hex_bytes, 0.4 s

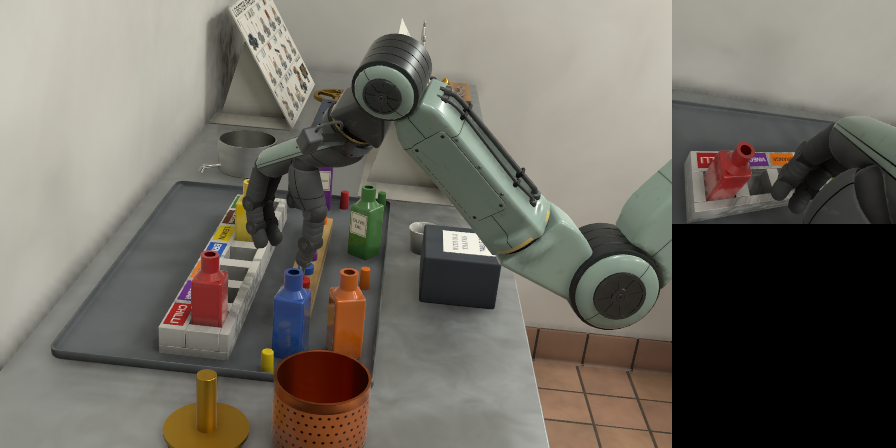R -33 437 941, -3 100 -2, -67 -1 74, 48, tips 19 22 148, 31 90 150, 8 90 150, -13 48 79. Base. Camera 594, 3 40 92, 100 -6 0

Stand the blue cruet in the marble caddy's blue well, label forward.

7B279D83480B7B872594E800800800800800800800800800800800800800800800
